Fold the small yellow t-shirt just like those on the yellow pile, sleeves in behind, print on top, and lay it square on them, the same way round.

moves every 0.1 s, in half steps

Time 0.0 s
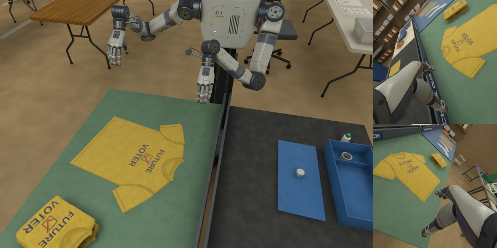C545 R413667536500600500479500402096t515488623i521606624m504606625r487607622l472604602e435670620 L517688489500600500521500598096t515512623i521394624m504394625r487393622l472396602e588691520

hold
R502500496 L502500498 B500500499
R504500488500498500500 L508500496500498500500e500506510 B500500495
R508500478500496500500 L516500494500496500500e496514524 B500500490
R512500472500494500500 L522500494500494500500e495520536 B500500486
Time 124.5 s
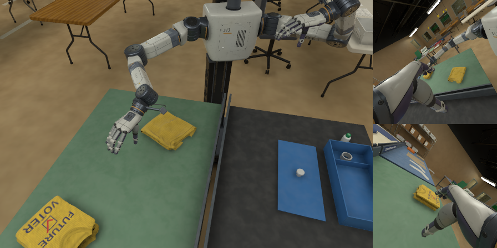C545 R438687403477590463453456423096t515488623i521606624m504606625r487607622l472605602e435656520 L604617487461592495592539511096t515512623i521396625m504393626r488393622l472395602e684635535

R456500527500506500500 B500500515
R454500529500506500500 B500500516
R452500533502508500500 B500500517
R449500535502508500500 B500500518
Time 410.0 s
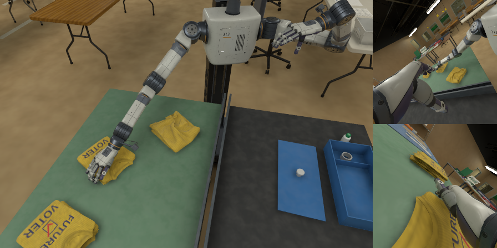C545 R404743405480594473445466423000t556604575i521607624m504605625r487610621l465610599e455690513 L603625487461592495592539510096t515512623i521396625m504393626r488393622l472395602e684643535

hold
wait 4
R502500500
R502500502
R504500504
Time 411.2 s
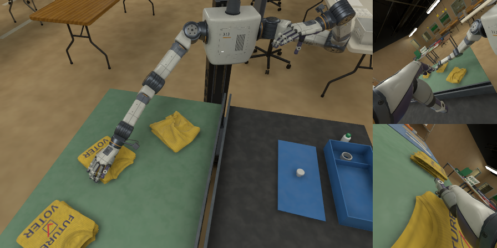C545 R405743407480594473445466424000t556604575i521607624m504605625r487610621l465610599e454692517 L603625487461592495592539510096t515512623i521396625m504393626r488393622l472395602e684643535

R504500518i500505498
R504500522502500498500i500506497
R504500526i500501500
R506500532502500498500i500498501
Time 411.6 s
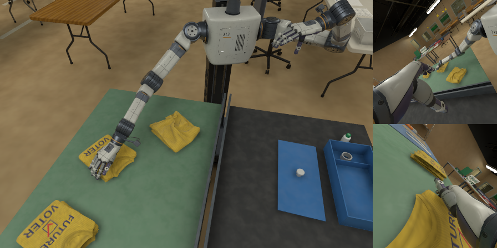C545 R406743412480594473445467423000t556604575i521610622m504605625r487610621l465610599e450695523 L603625487461592495592539510096t515512623i521396625m504393626r488393622l472395602e684643535

R509500534
R507498538502498498500
R507500542
R507500544502500498500i500499501e471500548
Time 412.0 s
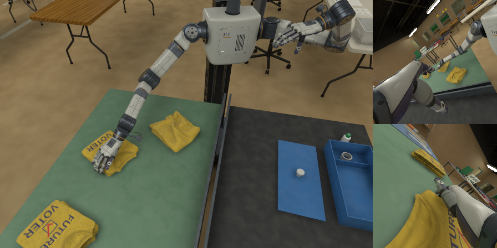C545 R407743419482595474445468423000t556604575i521609623m504605625r487610621l465610599e445698532 L603625487461592495592539510096t515512623i521396625m504393626r488393622l472395602e684643535

R507500544
R505498542504500498500
R505500540
R505498536
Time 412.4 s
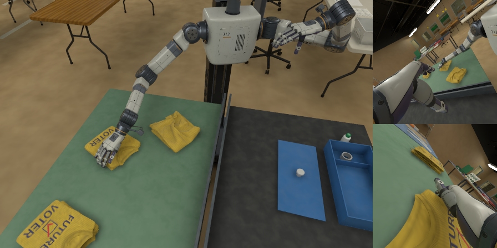C545 R408743428482595476445470422000t556604575i521608623m504605625r487610621l465610599e440697541 L603625487461592495592539510096t515512623i521396625m504393626r488393622l472395602e684643535

R505500534
R502498528
R500498524i500501500
R502500520502500498500
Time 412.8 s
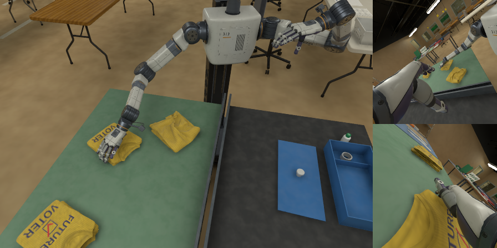C545 R409742434482595476445470422000t556604575i521608623m504605625r487610621l465610599e437697548 L603625487461592495592539510096t515512623i521396625m504393626r488393622l472395602e684643535

R502500518
hold
R500500504
hold
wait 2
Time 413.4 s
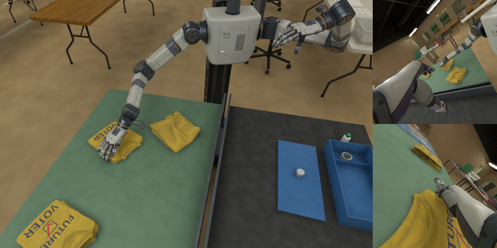C545 R409742437483596477444471422000t556604575i521609623m504605625r487610621l465610599e436696550 L603625487461592495592539510096t515512623i521396625m504393626r488393622l472395602e684643535

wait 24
R500500504
R500500508
R500500512
R500500514
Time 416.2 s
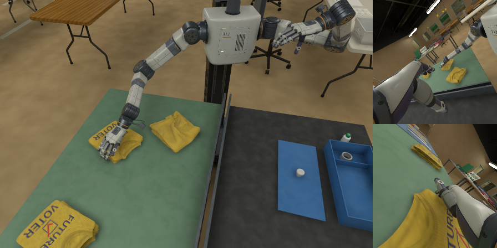C545 R409742438483596477444471422000t556604575i522609623m504605625r487610621l465610599e436696551 L603625487461592495592539510096t515512623i521396625m504393626r488393622l472395602e684643535

R502500518
R502500518
R502500522
R502500524
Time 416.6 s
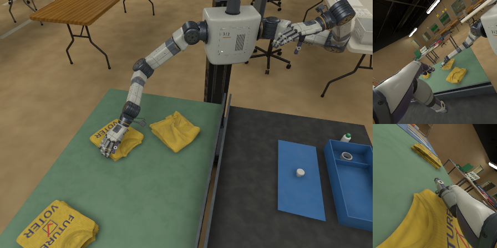C545 R410742442483596477444471422000t556604575i522609623m504605625r487610621l465610599e435695555 L603625487461592495592539510096t515512623i521396625m504393626r488393622l472395602e684643535

R502500528
R502500532e488490532
R503500536e489488534
R503500538e491490536
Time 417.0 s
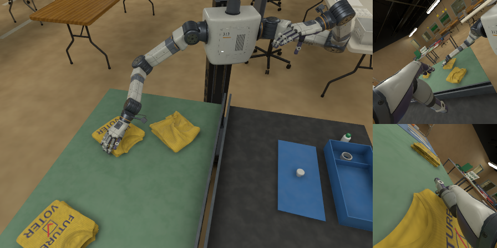C545 R410742448483596476444471422000t556604575i522609623m504605625r487610621l465610599e433694562 L603625487461592495592539510096t515512623i521396625m504393626r488393622l472395602e684643535

R503500540e493492538
R505500540e495494538
R505500540e497494540
R503502540e499496540
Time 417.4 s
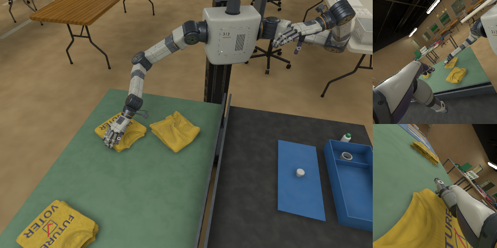C545 R411742456483596476445471422000t556604575i522609623m504605625r487610621l465610599e431692570 L603625487461592495592539510096t515512623i521396625m504393626r488393622l472395602e684643535

R503502540e499496538
R505500538
R505500536i500499500
R503500534i500498501
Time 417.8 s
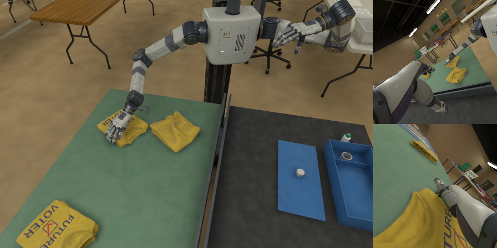C545 R412742464483596477444471422000t556604575i521609623m504605625r487610621l465610599e431692578 L603625487461592495592539510096t515512623i521396625m504393626r488393622l472395602e684643535

R502502530i500499500
R502500526
R502502524
R500502520i500503499
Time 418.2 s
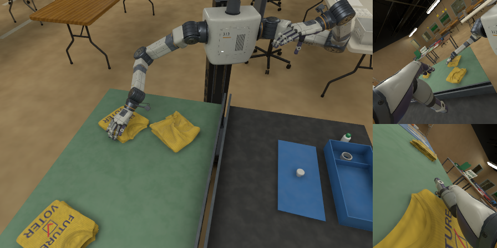C545 R412742470483596476445471422000t556604575i521606624m504605625r487610621l465610599e432692583 L603625487461592495592539510096t515512623i521396625m504393626r488393622l472395602e684643535

R500502518i500507497
R500502516i499507497
R502500512i499507496
R502500510i499506497
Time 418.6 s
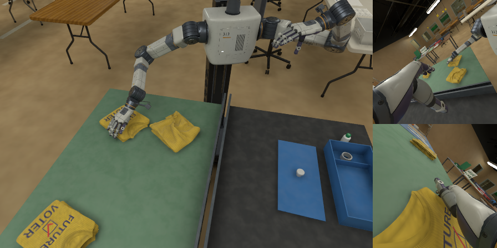C545 R412743473483596477444471422000t556604575i521611622m504605625r487610621l465610599e433692586 L603625487461592495592539510096t515512623i521396625m504393626r488393622l472395602e684643535

R500500506i501500500
Ri501498501
Ri501497501
R500500500
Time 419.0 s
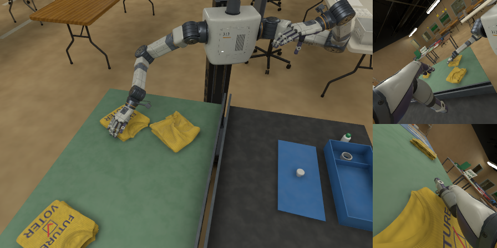C545 R412742474483596477444471422000t556604575i521610623m504605625r487610621l465610599e433692587 L603625487461592495592539510096t515512623i521396625m504393626r488393622l472395602e684643535

Ri500499501
hold
Ri500502499
Ri500501500
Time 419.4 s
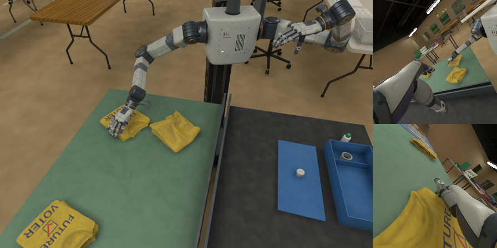C545 R412743474483596477444471422000t556604575i521608623m504605625r487610621l465610599e433692587 L603625487461592495592539510096t515512623i521396625m504393626r488393622l472395602e684643535

hold
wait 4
Ri500502499
Ri500503499
Ri500505498
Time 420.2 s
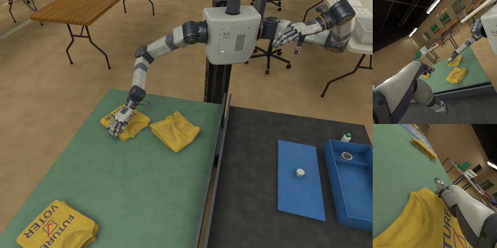C545 R412742474483596477444471422000t556604575i521608623m504605625r487610621l465610599e433692587 L603625487461592495592539510096t515512623i521396625m504393626r488393622l472395602e684643535

Ri501507497
Ri500501500
Ri500497501
hold
Ri500498501
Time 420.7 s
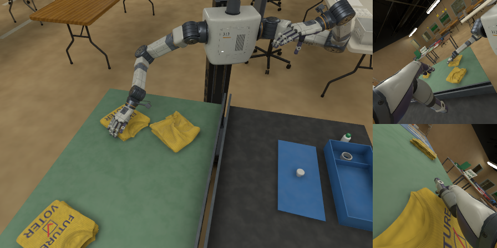C545 R412742474483596477444471422000t556604575i521609623m504605625r487610621l465610599e433692587 L603625487461592495592539510096t515512623i521396625m504393626r488393622l472395602e684643535

hold
hold
hold
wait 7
R492500502
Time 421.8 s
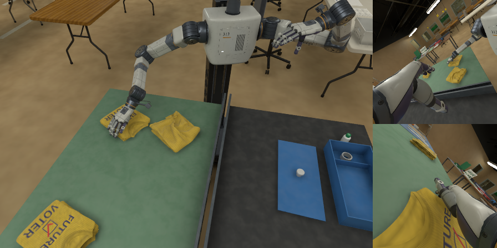C545 R412742474483596477444471422000t556604575i522609623m504605625r487610621l465610599e433692587 L603625487461592495592539510096t515512623i521396625m504393626r488393622l472395602e684643535

R484500502500502500500
R480500504e494490500
R480500504500502500500e494490502
R482500508500502500500e498494504
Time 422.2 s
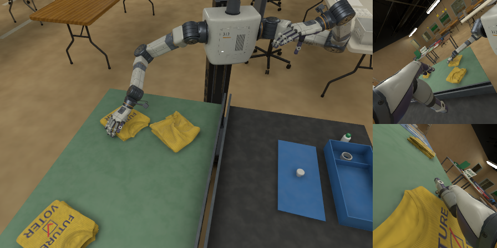C545 R408743475483596477443471423000t556604575i522609623m504605625r487610621l465610599e432690587 L603625487461592495592539510096t515512623i521396625m504393626r488393622l472395602e684643535

R484500510500504500500e500498508
R486500514
R488500514500504500500
R494500514
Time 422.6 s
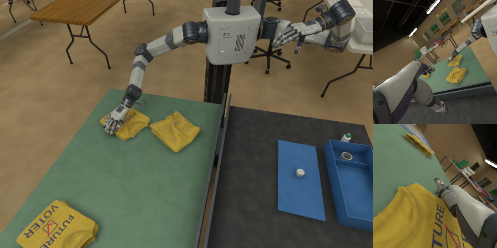C545 R406742477482596477441471424000t556604575i522609623m504605625r487610621l465610599e433690589 L603625487461592495592539510096t515512623i521396625m504393626r488393622l472395602e684643535

R502500510
R508500510
R510500512
R510500516
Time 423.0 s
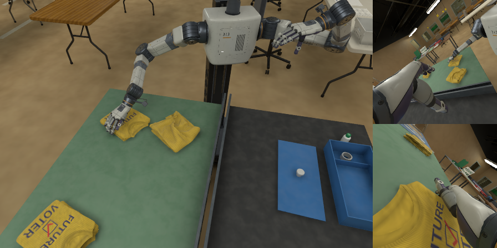C545 R407742480482596477441471424000t556604575i522609623m504605625r487610621l465610599e434691591 L603625487461592495592539510096t515512623i521396625m504393626r488393622l472395602e684643535

R510500518
R514500520
R516500522
R518500526
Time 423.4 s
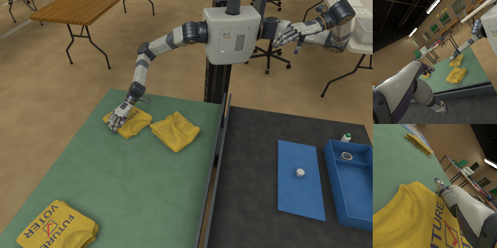C545 R410742484482596477441471424000t556604575i522609623m504605625r487610621l465610599e436691596 L603625487461592495592539510096t515512623i521396625m504393626r488393622l472395602e684643535

R520500530
R522500532
R522500532
R525500534e517496534
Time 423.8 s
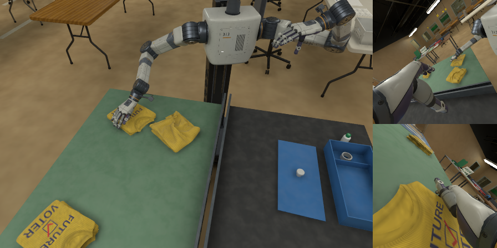C545 R414742491482596477441471424000t556604575i522609623m504605625r487610621l465610599e439692602 L603625487461592495592539510096t515512623i521396625m504393626r488393622l472395602e684643535

R525500536e517494536
R525500536
R525500534
R524502532
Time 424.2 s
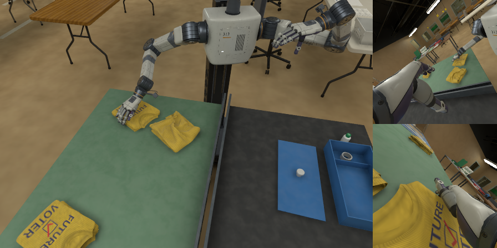C545 R419742497482596477441471424000t556604575i522609623m504605625r487610621l465610599e443692609 L603625487461592495592539510096t515512623i521396625m504393626r488393622l472395602e684643535

R522502530
R520500528
R516500524e526508526
R514500520i500499500e530514522
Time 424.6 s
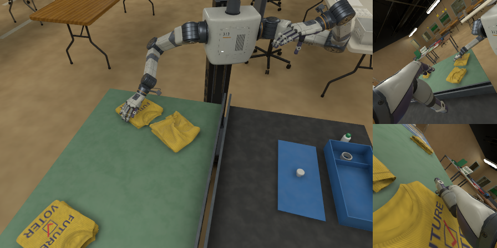C545 R423742503482596477441471424000t556604575i522609623m504605625r487610621l465610599e448693615 L603625487461592495592539510096t515512623i521396625m504393626r488393622l472395602e684643535

R512500518e528514520
R512500516
R510500514
R508500512i500499501
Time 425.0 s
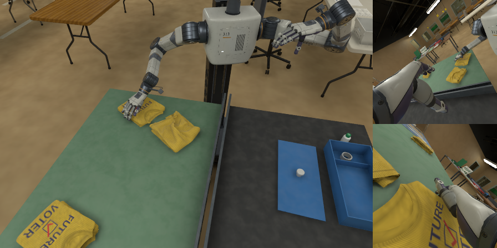C545 R426742506482596477441471424000t556604575i521608623m504605625r487610621l465610599e452694618 L603625487461592495592539510096t515512623i521396625m504393626r488393622l472395602e684643535

R506500510
Ri500501500
hold
R500502500
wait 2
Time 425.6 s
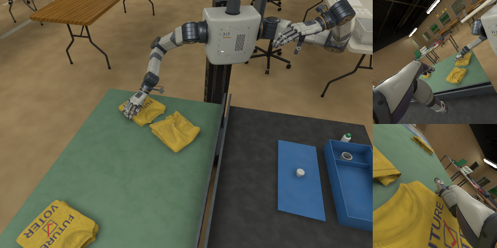C545 R426742507482596477441471424000t556604575i522609623m504605625r487610621l465610599e453694620 L603625487461592495592539510096t515512623i521396625m504393626r488393622l472395602e684643535

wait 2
R498490500
R496480498e502502500
R496468496e506508498
R496460494e508514496
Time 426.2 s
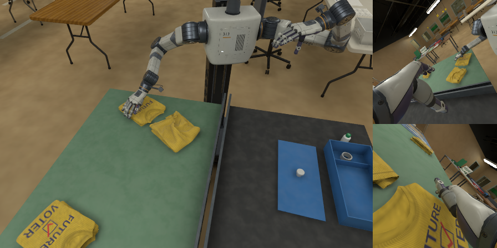C545 R426740507482596477441471424000t556604575i522609623m504605625r487610621l465610599e454695620 L603625487462592495592539510096t515512623i521396625m504393626r488393622l472395602e684643535

R496452490e502512490
R498446484e488504484
R504442474e474496474
R511442466e463494465
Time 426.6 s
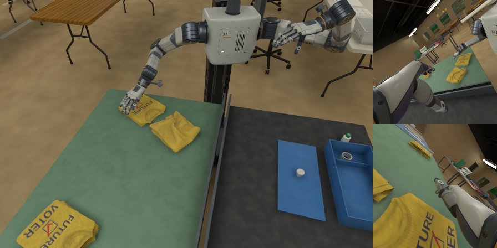C545 R425728504482596477441471424000t556604575i522609623m504605625r487610621l465610599e452696617 L603625487461592495592539510096t515512623i521396625m504393626r488393622l472395602e684643535

R517446460
R523450456
R523460458
R523470464
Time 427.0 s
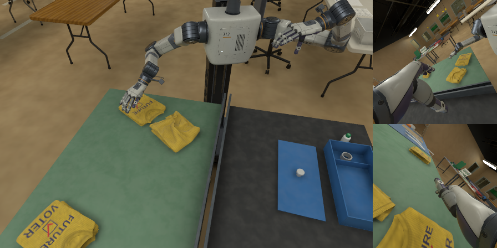C545 R430718495482596477441471424000t556604575i522609623m504605625r487610621l465610599e444696607 L603625487462592495592539510096t515512623i521396625m504393626r488393622l472395602e684643535

R518480472
R514486478
R508492486
hold
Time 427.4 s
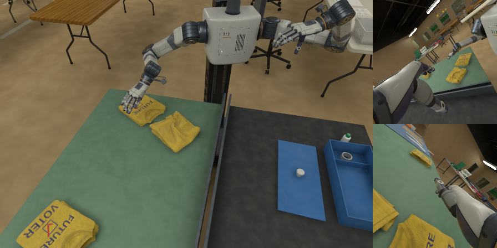C545 R433715491482596477441471424000t556604575i522609623m504605625r487610621l465610599e441696600 L603625487462592495592539510096t515512623i521396625m504393626r488393622l472395602e684643535

hold
hold
Rt501499501i500499500
Rt516486508
Rt522459526i500498501r500499500l501500500
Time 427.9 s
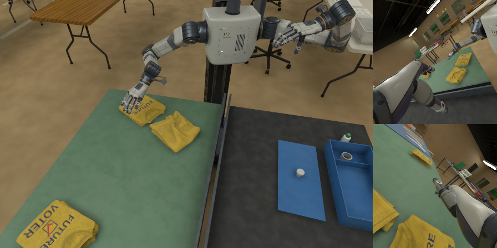C545 R433715490482596477441471424000t559601577i521608623m504605625r487610621l465610599e441696600 L603625487461592495592539510096t515512623i521396625m504393626r488393622l472395602e684643535

Rt507429542i500498501m500501500r500498500l503498501
Rt467411542r500497500l505496503
Rt445422525l505496503
Rt453452508
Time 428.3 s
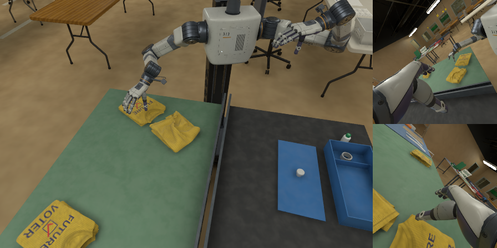C545 R433715490482596477441471424080t544511626i521606624m504606625r488607621l470605601e441696600 L603625487461592495592539510096t515512623i521396625m504393626r488393622l472395602e684643535

Rt476476497
Rt489491497
R500498500t493496499 L500498500
R500488500e496484500 L500488500e500488500
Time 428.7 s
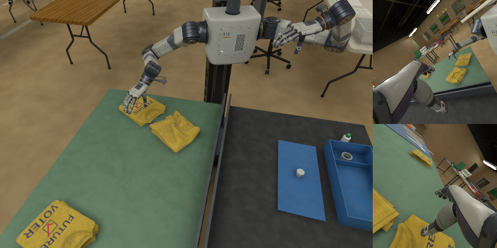C545 R433715491482596477441471424096t517488623i521606624m504606625r488607621l472601604e441696600 L603625487462592495592539510096t515512623i521396625m504393626r488393622l472395602e684643535

R500470500e496466500 L500472500e500470500
R500458500e498456500 L500458500e500458500
R500456500e502456500 L500456500e500456500
R500464500e502462502 L500464500e500462500
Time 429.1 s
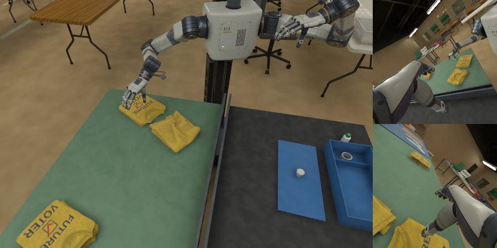C545 R433706490482596477441471424096t515488623i521606624m504606625r488607621l473601604e441689600 L603617487461592495592539510096t515512623i521396625m504393626r488393622l472395602e684635535

R500480500e502478502 L500480500
Re500494502
hold
hold
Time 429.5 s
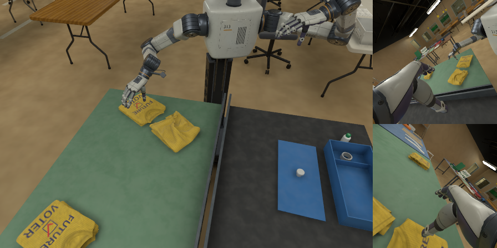C545 R433705490482596477441471424096t515488623i521606624m504606625r488607621l473601604e441686600 L603616487462592495592539510096t515512623i521396625m504393626r488393622l472395602e684633535

hold
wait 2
R502500498
R504500496 B500500498
R504500494500498500500 B500500497
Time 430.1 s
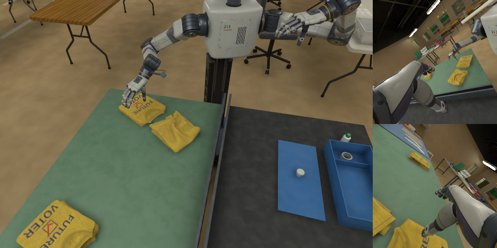C545 R433705490482596477441471424096t515488623i521606624m504606625r488607621l473601604e441686600 L603615487461592495592539510096t515512623i521396625m504393626r488393622l472395602e684633535

R504500494 B500500496
R506500492500498500500 B500500495
R510500488500498500500 B500500494
R512500486500496500500 B500500493
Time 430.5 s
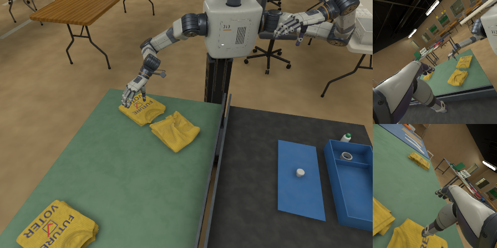C545 R433705490482596477441471424096t515488623i521606624m504606625r488607621l473601604e440686600 L601615486461592496592539508096t515512623i521396625m504393626r488393622l472395602e683633533

R514500484500496500500 B500500492
R514500484500496500500 B500500491
R516500482500496500500 B500500490
R518500480500494500500 B500500489
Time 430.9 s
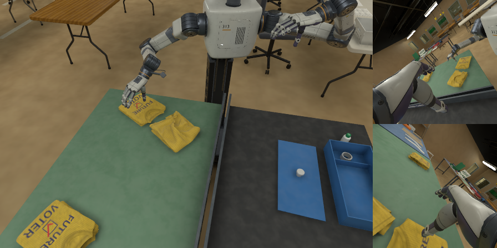C545 R433705491482596477441471424096t515488623i521606624m504606625r488607621l473601604e439686600 L597615485461592497592539506096t515512623i521396625m504393626r488393622l472395602e682633530

R520500476500494500500 B500500488
R522500474500494500500 B500500487
R524500474500494500500e484494472 B500500486
R524500472500494500500 B500500485
